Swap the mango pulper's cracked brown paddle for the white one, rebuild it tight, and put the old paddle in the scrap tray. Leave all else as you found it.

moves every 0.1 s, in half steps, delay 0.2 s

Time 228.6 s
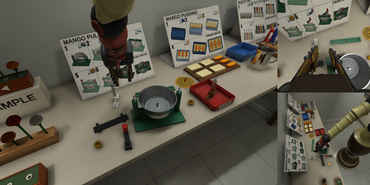C541 R473584370495591542599499514038e523459269

R480496498
hold
hold
R504496500501500502500
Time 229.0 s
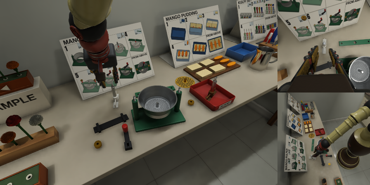C541 R462585370493590543598499517038e517462270

hold
hold
hold
hold
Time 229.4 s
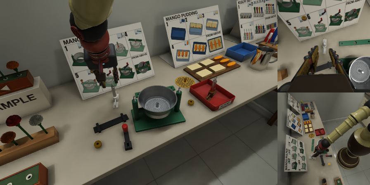C541 R462585370492590543598500517038e518461270

hold
R506496499
hold
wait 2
R501514509
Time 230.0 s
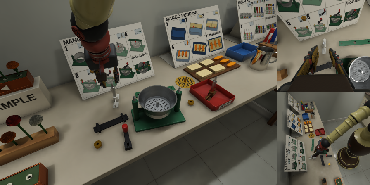C541 R462585370492590543598500518038e518461270

R501532521
R501548528
R500550531
R499554529
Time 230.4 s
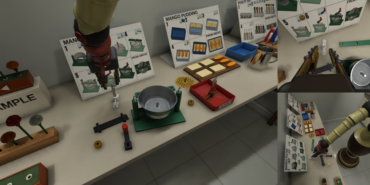C541 R462590373492590543598500517038e517464272

R500554526
R499550522
R498540520
R500528514
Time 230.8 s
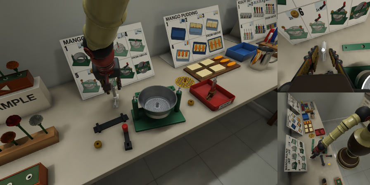C541 R461603379492590543598500517038e513473280

R501516506503500501470
R502504503
R503500501500500500500
hold
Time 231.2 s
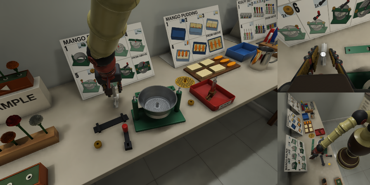C541 R461609382492590543598500517038e511479284

hold
R502496499
hold
hold
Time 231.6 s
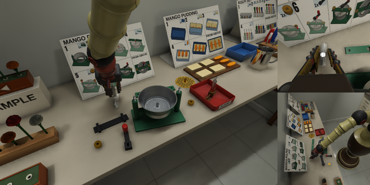C541 R461610382493590543598500517024e511480284

hold
R503476498
R505452497
R514428492501498502500
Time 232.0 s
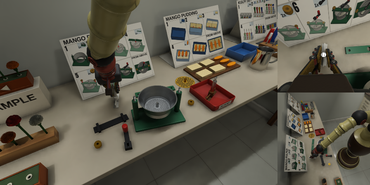C541 R461609382493590543598500517015e511480284

R527416483500496500500
R538410479
R544410475497496499500
R548412471497494499500
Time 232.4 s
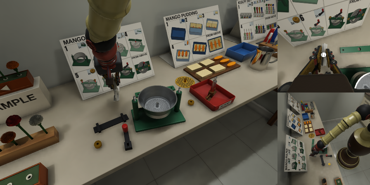C541 R464594380491590544598500519014e515471279

R552412470499494498500
R559418466499494498500
R566432462497494499500
R579460456497494499500
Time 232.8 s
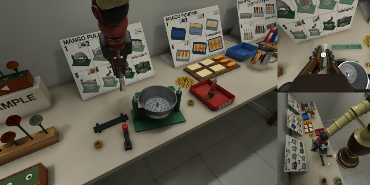C541 R475576374490590543597500523014e525457270

R585486452500492500500
R589508450500492500500
R586518449499492498500
R579526453499494498500
